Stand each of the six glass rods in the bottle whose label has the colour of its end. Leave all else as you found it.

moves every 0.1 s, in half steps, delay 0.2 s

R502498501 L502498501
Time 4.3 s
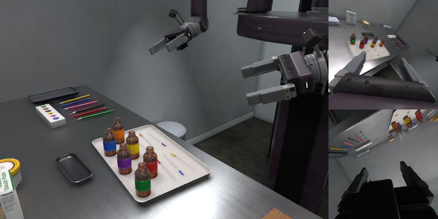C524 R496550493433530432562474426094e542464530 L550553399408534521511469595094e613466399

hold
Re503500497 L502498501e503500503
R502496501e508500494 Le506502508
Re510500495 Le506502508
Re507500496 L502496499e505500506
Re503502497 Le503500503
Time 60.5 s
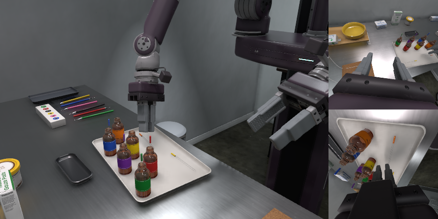C524 R490591413504590457571528565013e522485465 L546562355423559477474503596059e610465393

R487512528492512466500
R485516535491512468500
R483518541492512470500
R488516538494510477500
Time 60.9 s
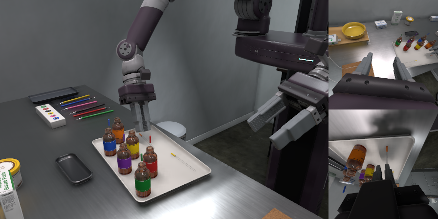C524 R487594419522584450582512556013e514494472 L546562355423559477474503596059e610465393

R492514533496508484500
R496508520
hold
hold
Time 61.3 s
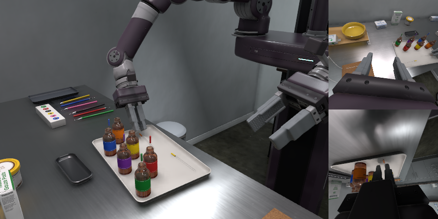C524 R485597425529579446586503551013e510500477 L546562355423559477474503596059e610465393

hold
hold
R501498502
hold
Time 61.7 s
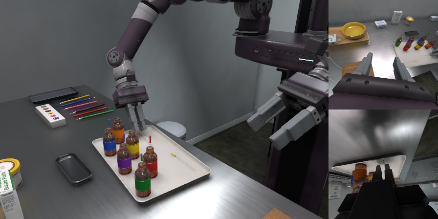C524 R485597425529579447586503551013e510500477 L546562355423559477474503596059e610465393

R502498501500502500500
hold
hold
hold
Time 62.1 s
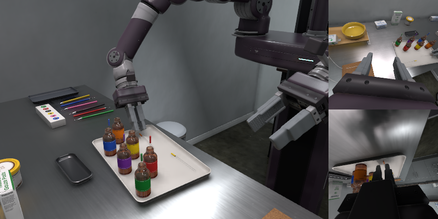C524 R485597425529579446586503550013e510500477 L546562355423559477474503596059e610465393

hold
hold
R502498501
hold
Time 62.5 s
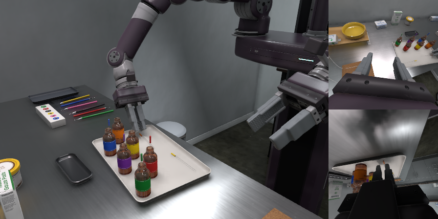C524 R485597425529579446586503550013e510500477 L546562355423559477474503596059e610465393

hold
R507502498501500498500
R512504495503498497500
R511508497503498497500
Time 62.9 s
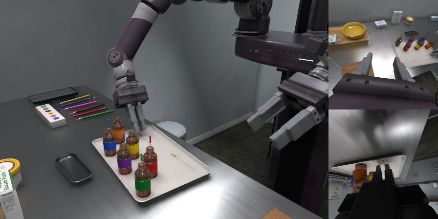C524 R485597425529579447586502550013e510500477 L546562355423559477474503596059e610465393

R507510498
R504506501
R501502502
hold
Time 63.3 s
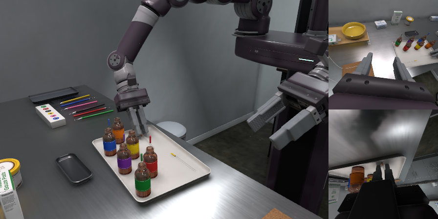C524 R487600424531580448586500551013e510502476 L546562355423559477474503596059e610465393

hold
R502498501500500500487
hold
hold
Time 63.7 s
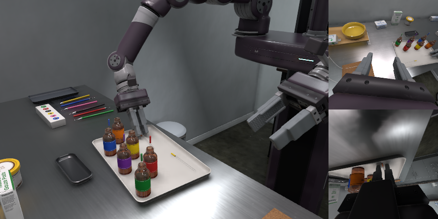C524 R486600424531580448586500551003e510502476 L546562355423559477474503596059e610465393

hold
hold
hold
R502486501495496511500
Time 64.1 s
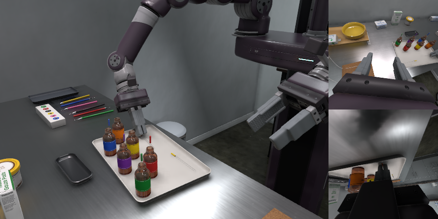C524 R486600424531580448586500551003e510502476 L546562355423559477474503596059e610465393

R500474500487490521500
R497466497487486528500
R497464497488484532500
R497464497492484533500
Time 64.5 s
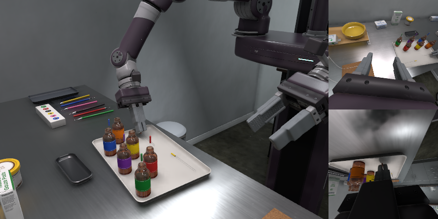C524 R486594424522580444580518557003e511496477 L546562355423559477474503596059e610465393

R495464494496484534500
R495464494498484535500
R495466496500484534500
R493466496504486535500
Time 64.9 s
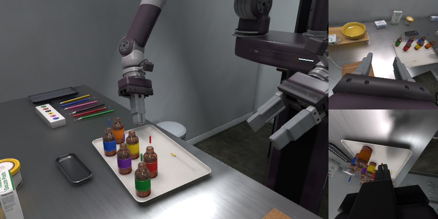C524 R484587423507582443565540565003e516486476 L546562355423559477474503596059e610465393

R494466494507486533500
R494468494508484534500
R493468496508484534500
R493470496510484535500
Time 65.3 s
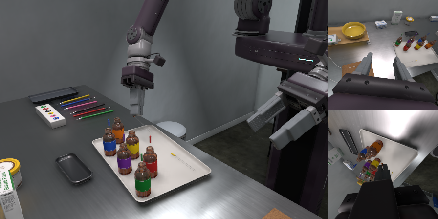C524 R483581422494584446548550572003e522477475 L546562355423559477474503596059e610465393

R493470496513486533500
R493472496515486532500
R492472498515484532500
R492474498516486530500
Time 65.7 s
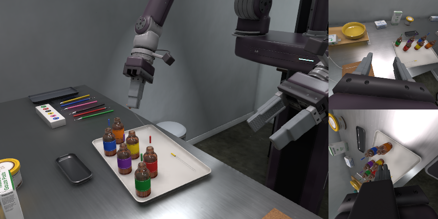C524 R481575421478585452526552581003e529472474 L546562355423559477474503596059e610465393

R492474498518486529500
R490476497520486531500
R490478497520488531500
R490478497520488529500
